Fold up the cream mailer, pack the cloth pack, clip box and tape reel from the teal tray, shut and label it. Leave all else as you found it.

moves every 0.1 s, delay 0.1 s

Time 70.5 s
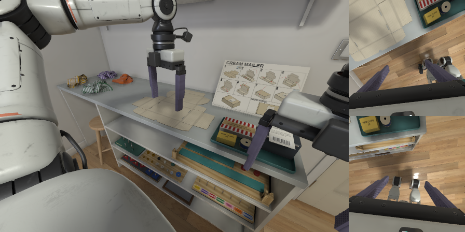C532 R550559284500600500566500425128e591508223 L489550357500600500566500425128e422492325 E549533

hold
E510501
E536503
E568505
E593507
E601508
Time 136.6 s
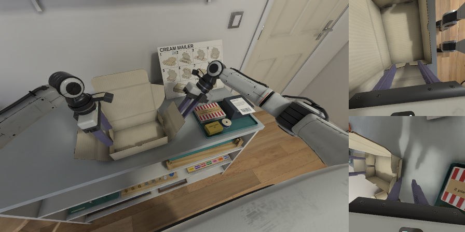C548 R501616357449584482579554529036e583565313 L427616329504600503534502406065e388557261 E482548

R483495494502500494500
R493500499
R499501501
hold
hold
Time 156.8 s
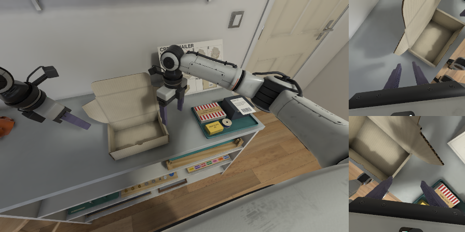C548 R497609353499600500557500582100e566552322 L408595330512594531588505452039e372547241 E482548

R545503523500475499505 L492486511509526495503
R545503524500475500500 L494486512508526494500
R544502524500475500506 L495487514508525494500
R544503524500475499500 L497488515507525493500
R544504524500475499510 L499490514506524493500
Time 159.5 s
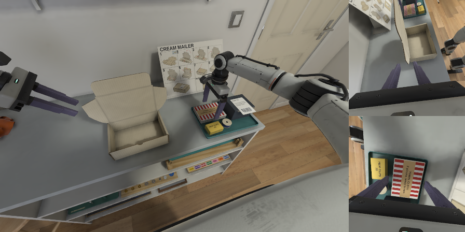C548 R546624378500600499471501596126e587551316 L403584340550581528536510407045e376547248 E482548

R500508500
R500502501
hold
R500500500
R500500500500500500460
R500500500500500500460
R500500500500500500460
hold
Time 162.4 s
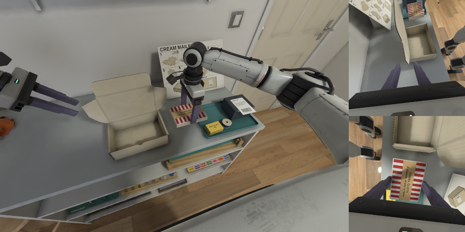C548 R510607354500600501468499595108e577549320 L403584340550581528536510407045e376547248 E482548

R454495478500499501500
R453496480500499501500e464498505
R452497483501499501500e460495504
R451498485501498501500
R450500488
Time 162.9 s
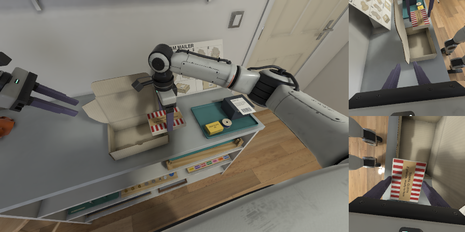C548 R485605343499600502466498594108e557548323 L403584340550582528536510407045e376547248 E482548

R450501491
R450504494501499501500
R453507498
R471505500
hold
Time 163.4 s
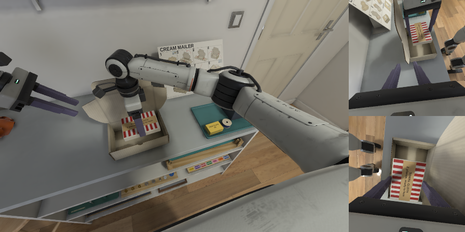C548 R458607338499600502464498593108e531547319 L403584340550582528536510407045e376547248 E482548

L501500500
hold
hold
hold
R499516501
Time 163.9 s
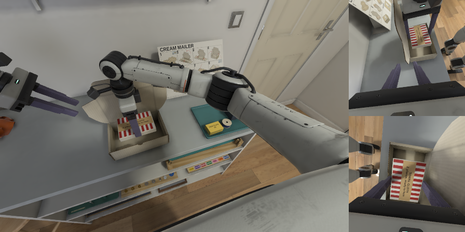C548 R455607338498600503464497593108e529547318 L403585340551581528536510407045e376547248 E482548

R498533502
R498538501
R498533501
R499527500
R500522501
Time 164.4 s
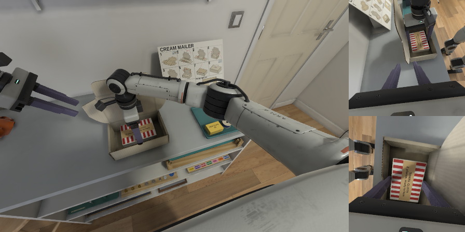C548 R454622339498600503464497593108e528554316 L403585340550581528536510407045e376547247 E482548

R500514500
R500507500500501500510
R500505500501501500509
hold
hold
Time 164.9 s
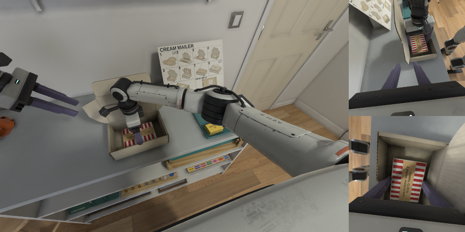C548 R454628339498600502464497593109e527557315 L403585340550581529536510407045e376547248 E482548

R500500501501500500500
R500499500
R500499500
hold
hold
hold
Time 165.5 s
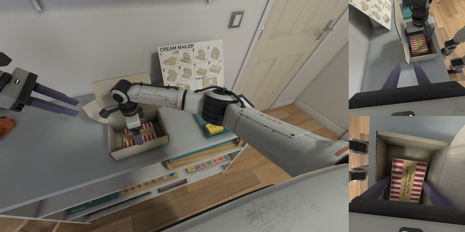C548 R454629339499600503464497593117e527558315 L403585340551581529536510407045e376547248 E482548

hold
R500478499e503487505
R502457498500500500495e506478509
R509453498e511478511
R517461498499500500489e519486510
R532476501e531495511
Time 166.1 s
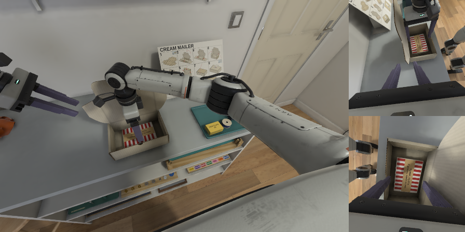C548 R457613338498600504464496593106e530550318 L403585340551581528536510407045e376547248 E482548

R545492502499500499495e543501510
R550501503e548505507
R551503504499500499495e548504504
R551504504
R551504505498500499495
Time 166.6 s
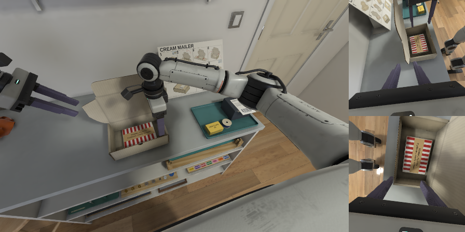C548 R482609340499600503464496593096e553550323 L403585340551581528536510407045e376547248 E482548

R550503507
R550502508499501499496
R550502508
R550502508499500499495
R550502508
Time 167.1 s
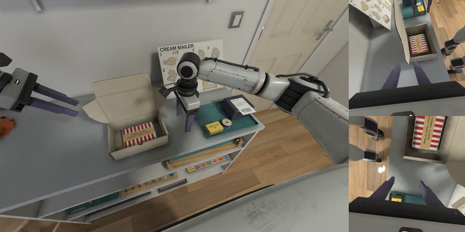C548 R510610344499600502465498594082e578551319 L403585340551581529536510407045e376547248 E482548

R549502509499500500495
R549501509
R550502508499501499491e533491482
R550504508e531490481
R545505507
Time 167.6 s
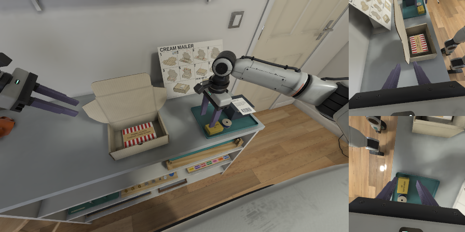C548 R537611349500600500466499594068e599548310 L403585340551581529536510407045e376547248 E482548

R528504504
hold
R500500500
hold
R500503500
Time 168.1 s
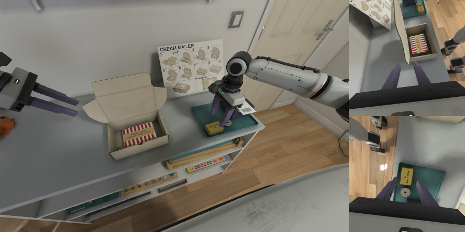C548 R547612350500600500466500594068e607546304 L403585340551581529536510407045e376547248 E482548

R500516500500499500500
R500530500499498500500
R500533500
R500529500
R500518500501500500500
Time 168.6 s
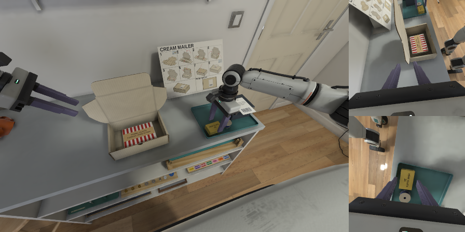C548 R547625350500600499464501593068e606550304 L403584340550581528536510407045e376547248 E482548

R501508500
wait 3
R500500500500500500460
R500500500500500500460
R500500500500500500460
hold
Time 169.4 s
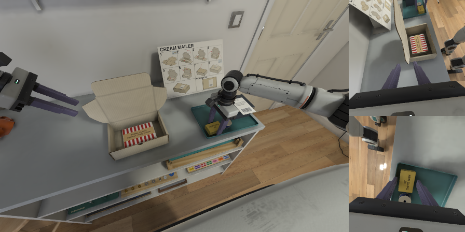C548 R547628350500600500464500593068e606552304 L403584340551581529536510407045e376547248 E482548

hold
R500500500500500500460
R500500500500500500490
R500500500500500500490
R500500500500500500490
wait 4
R497483500
R492468499
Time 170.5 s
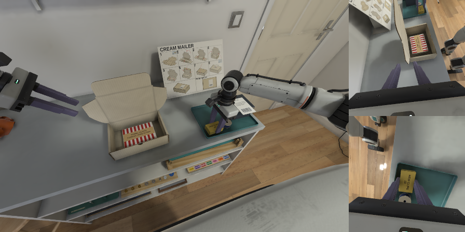C548 R547628350500600500464500593048e606552304 L403584340551581528536510407045e376547248 E482548

R477468496
R462476493
R454481493
R452485492e467500521
R451487492e465498520
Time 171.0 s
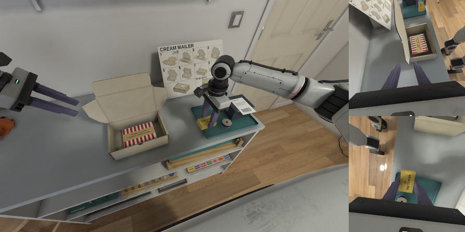C548 R532614348500600500464500593048e597550311 L403585340550582528536510407045e376547248 E482548

R451488492
R451490492
R451491491
R450492491
R450493491
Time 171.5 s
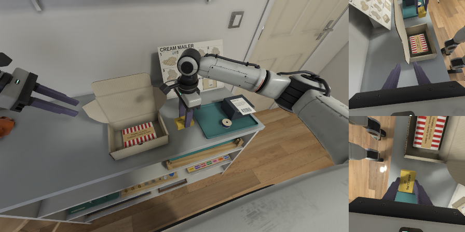C548 R505608343500600500464500593048e576550320 L403585340550582528536510407045e376547248 E482548

R450495491
R450496491
R450498491e454493501
R450499491
R450500492
